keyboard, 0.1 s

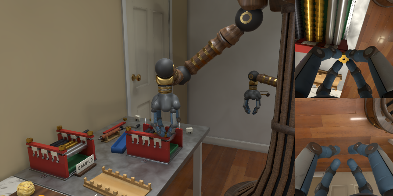R 801 584 1881, 1 100 1, -96 1 -27, 31, tips 0 -25 178, 26 0 179, 0 26 178, -26 0 179. L 69 402 1026, 1 100 -1, 88 0 48, 19, tips 0 19 177, 19 -1 177, -2 -19 177, -19 1 177. Base. Camera 1309, -1 23 97, 100 3 0

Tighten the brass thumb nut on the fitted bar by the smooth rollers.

L> x14 middle 1 0 0 ring -1 -1 1
